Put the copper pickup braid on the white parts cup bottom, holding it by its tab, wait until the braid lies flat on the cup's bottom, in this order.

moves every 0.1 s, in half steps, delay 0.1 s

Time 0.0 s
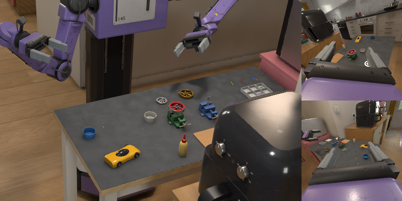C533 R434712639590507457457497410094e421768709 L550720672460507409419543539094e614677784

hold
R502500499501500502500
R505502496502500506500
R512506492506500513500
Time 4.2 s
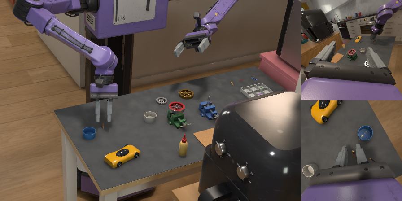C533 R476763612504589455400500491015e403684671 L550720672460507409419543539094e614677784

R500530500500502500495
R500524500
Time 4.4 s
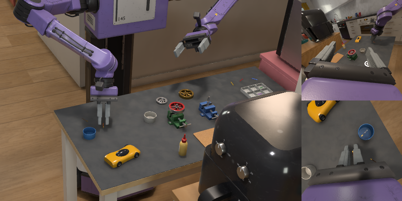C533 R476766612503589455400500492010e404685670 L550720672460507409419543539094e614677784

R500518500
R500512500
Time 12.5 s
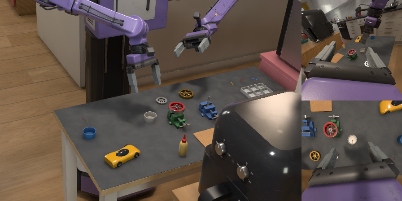C533 R513740636524592470421500438094e420668670 L550720672460507409419543539094e614677784

done
